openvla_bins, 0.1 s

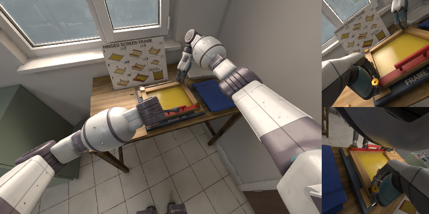R 154 -199 845, 1 60 80, -58 66 -48, 19, tips 21 38 153, 33 78 154, 9 78 153. L -49 53 659, 1 59 80, 32 76 -57, 19, tips 21 -38 153, 34 -77 154, 9 -78 154. Base. Head -8 54. Camera 642, 0 -59 -81

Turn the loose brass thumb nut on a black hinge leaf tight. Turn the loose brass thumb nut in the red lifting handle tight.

128 128 128 127 151 158 8 129 130 127 128 127 128 128 127 127 128 129 128 128 139 142 9 128 129 129 128 127 128 128 128 128 128 128 128 128 128
